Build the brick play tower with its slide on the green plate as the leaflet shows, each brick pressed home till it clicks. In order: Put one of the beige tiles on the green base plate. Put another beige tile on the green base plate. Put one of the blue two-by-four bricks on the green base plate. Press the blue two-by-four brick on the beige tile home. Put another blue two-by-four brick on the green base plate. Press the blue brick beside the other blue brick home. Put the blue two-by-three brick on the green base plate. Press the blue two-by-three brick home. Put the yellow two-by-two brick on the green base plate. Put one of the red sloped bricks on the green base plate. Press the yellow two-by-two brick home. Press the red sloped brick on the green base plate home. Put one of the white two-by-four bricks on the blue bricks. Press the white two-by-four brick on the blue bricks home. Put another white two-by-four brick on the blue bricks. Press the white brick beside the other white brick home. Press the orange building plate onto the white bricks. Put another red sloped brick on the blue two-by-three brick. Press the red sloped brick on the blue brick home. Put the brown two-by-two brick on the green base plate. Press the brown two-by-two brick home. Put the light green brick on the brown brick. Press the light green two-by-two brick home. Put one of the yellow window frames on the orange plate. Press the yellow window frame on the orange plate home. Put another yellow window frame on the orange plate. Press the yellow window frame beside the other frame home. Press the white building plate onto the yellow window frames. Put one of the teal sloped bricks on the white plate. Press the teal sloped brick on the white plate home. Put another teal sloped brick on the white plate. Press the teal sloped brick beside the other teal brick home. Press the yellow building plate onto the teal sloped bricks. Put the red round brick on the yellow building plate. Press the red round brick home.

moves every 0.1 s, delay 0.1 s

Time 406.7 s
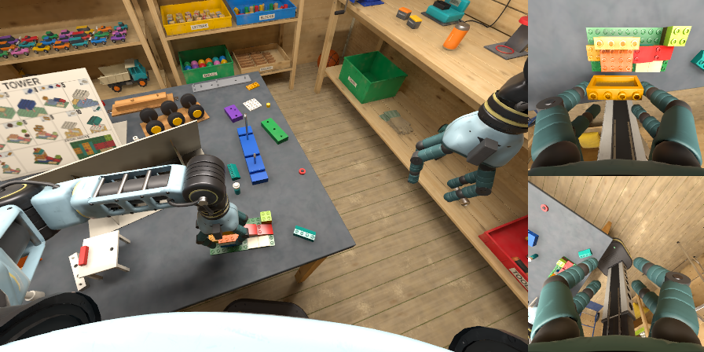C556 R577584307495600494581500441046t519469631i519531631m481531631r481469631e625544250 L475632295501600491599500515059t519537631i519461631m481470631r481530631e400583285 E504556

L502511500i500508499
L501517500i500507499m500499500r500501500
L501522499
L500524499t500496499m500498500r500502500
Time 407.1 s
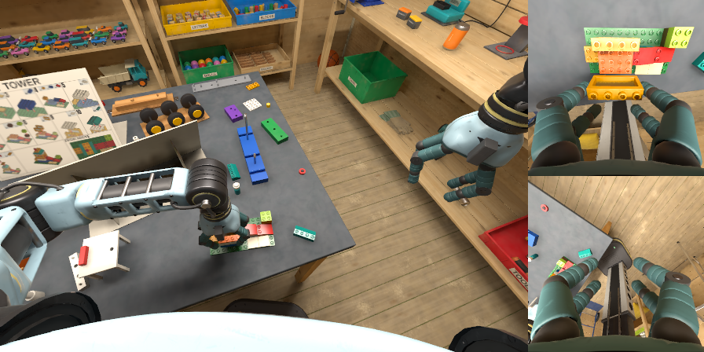C556 R577584307495600494581500441046t519469631i519531631m481531631r481469631e625544250 L476637296501600492599500516059t519537631i519461631m481470631r481530631e400585284 E504556

L500522499i500507500
L499518499i500506500
L499512499i500507500
Lt500495500i500508500m500501500r500499500
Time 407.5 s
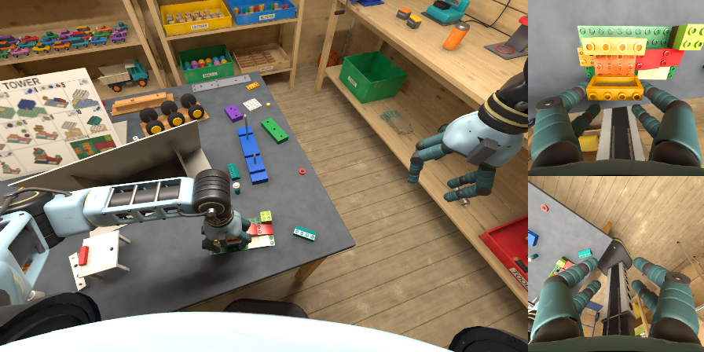C556 R577584307495600494581500441046t519469631i519531631m481531631r481469631e625544250 L476644296501600492599500516060t519536631i519460631m481469631r481531631e401586283 E504556

hold
Li500509499
hold
Li500508500
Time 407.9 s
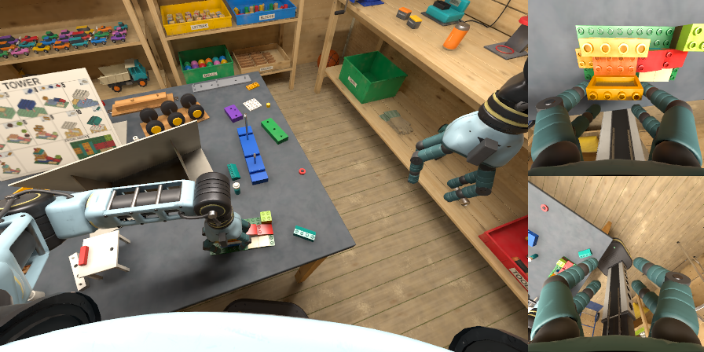C556 R577584307495600494581500441046t519469631i519531631m481531631r481469631e625544250 L476645296501600492599500516059t519536631i519461631m481470631r481531631e401587283 E504556

Lt500496500i500507500m500499500r500501500
hold
Li500507500
L499501499t500495499i500508499m500501500r500499500
L499502499t500494499i500510499m500502500r500498500
Lt500493499m500503500r500497500
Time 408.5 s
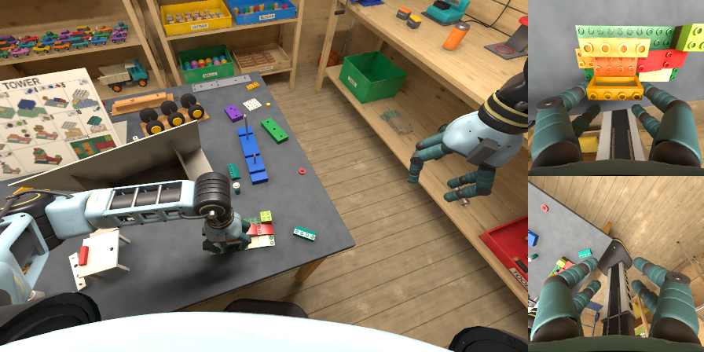C556 R577584307495600494581500441046t519469631i519531631m481531631r481469631e625544250 L476645296501600492599500516059t519536631i519461631m481470631r481531631e400587283 E504556

L499502500t500494500i500509499m500502500r500498500
Lt500495500m500501500r500499500
Li500508500m500499500r500501500
Lt500496500i500507500m500498500r500502500
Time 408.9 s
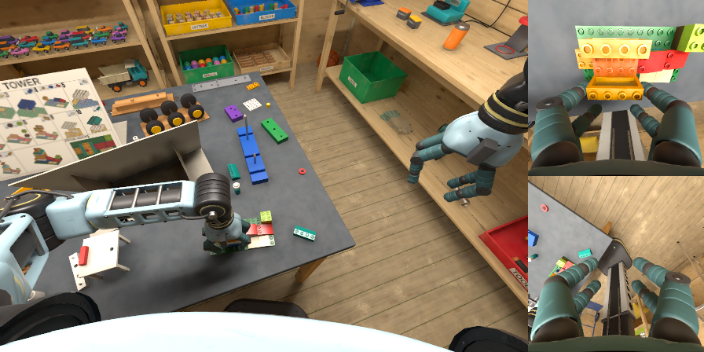C556 R577584307495600494581500441046t519469631i519531631m481531631r481469631e625544251 L476646296501600492599500516059t519536631i519461631m481471631r481529631e401587283 E504556

hold
Lm500498500r500502500
Li500507500
Lt500498500i500503500
Lt500500499i500501500m500501500r500499500
Lt500502500i500498500m500499500r500501500
Lt500504500i500496500m500496500r500504500
Lt500509500i500491500m500487500r500513500
Lt500506500i500493500
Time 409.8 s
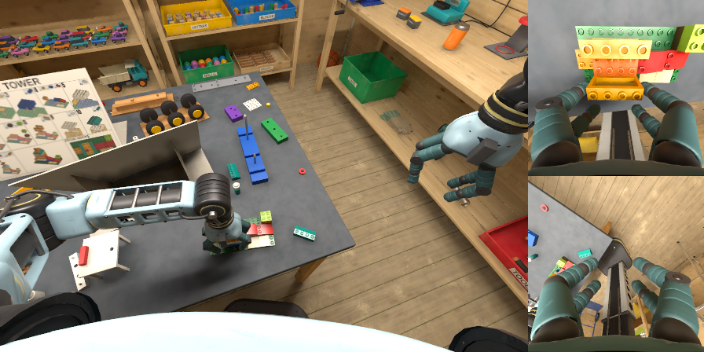C556 R577584307495600494581500441046t519469631i519531631m481531631r481469631e625544250 L476646296501600492599500516065t519540631i519458631m481468631r481533631e401587283 E504556

Lt500503500i500498500
Li500502500
L499495499m500498500
L499486499
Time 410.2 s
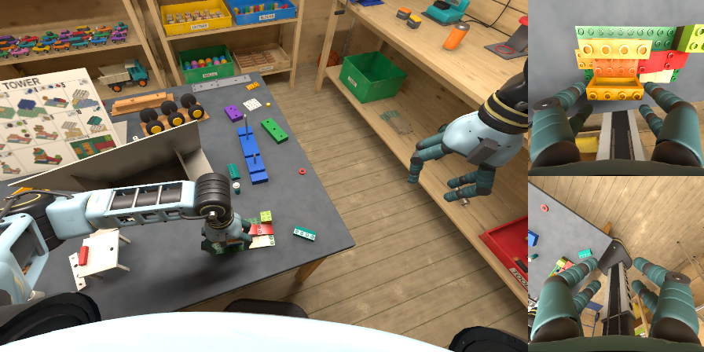C556 R577584307495600494581500441046t519469631i519531631m481531631r481469631e625544250 L476646296501600492599500516074t519544631i519454631m481457631r481543631e400587283 E504556

L499479499
L500476499
L499478499
L498483498
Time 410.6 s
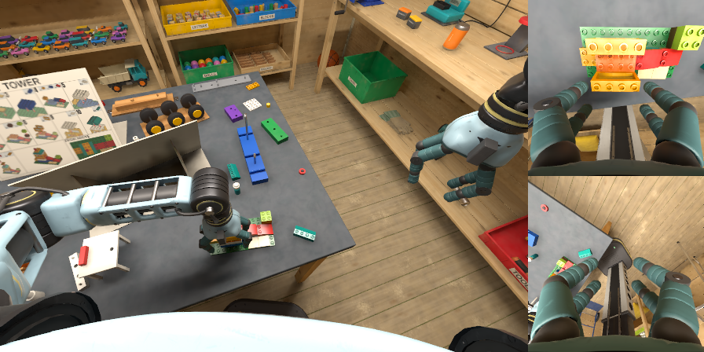C556 R577584307495600494581500441046t519469631i519531631m481531631r481469631e625544250 L476639296502600492599500516073t519544631i519455631m481457631r481544631e400585284 E504556

L498489499t500488500i500511500m500512500r500488500
L498494499m500513500
Lt500488500i500511500m500512500r500488500
L499499499t500488500i500511500m500512500r500488500
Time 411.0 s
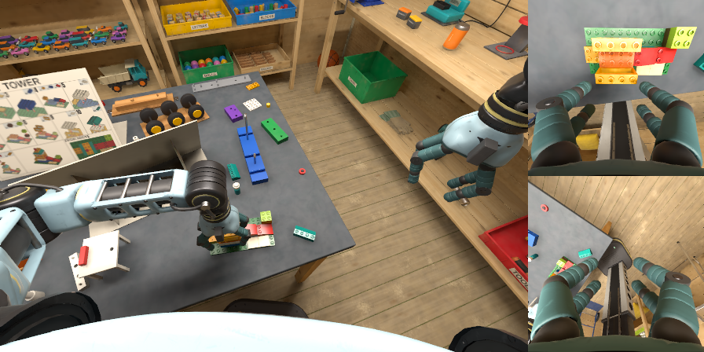C556 R577584307495600494581500441046t519469631i519531631m481531631r481469631e625544250 L475636296502600492599500516054t519534631i519463632m481466631r481535631e399584284 E504556

Lt500493500i500512500m500506500r500490500
Lt500495500i500505500m500505500r500495500
Lt500496500i500506500m500504500r500496500
Lt500493498i500509497m500509498r500492498
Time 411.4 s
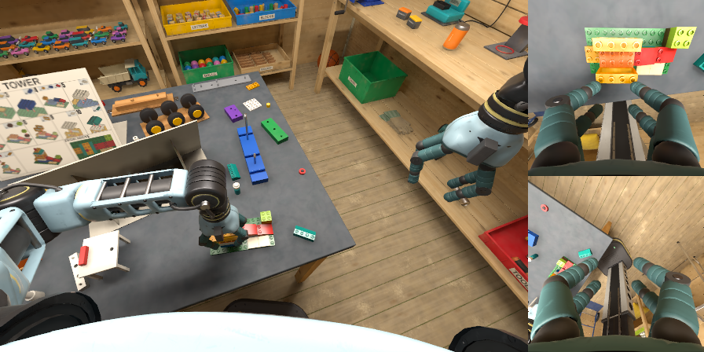C556 R577584307495600494581500441046t519469631i519531631m481531631r481469631e625544250 L475635296501600492599500516036t519526631i519473632m481474631r481526631e400584284 E504556

Lt500498500i500503499m500503500r500498500
Li500501500
Lt500497501i500503501m500503501r500497501
hold
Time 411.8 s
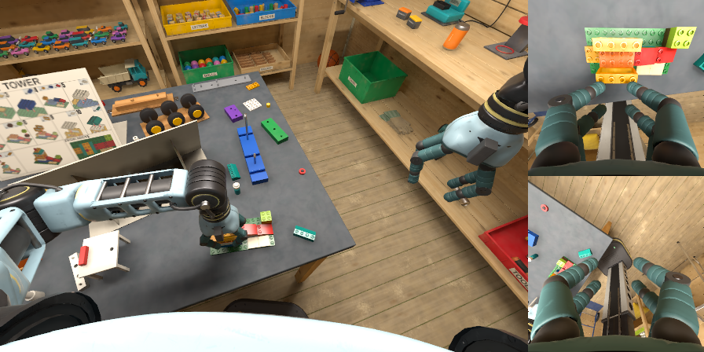C556 R577584307495600494581500441046t519469631i519531631m481531631r481469631e625544250 L475635296501600492599500516029t519522631i519478631m481478631r481522631e400584284 E504556

Lt500495500i500505500m500505500r500495500
Lt500494500i500505500m500505500r500495500
Lt500495500i500505500m500505500r500495500
Lt500495500i500505500m500505500r500495500
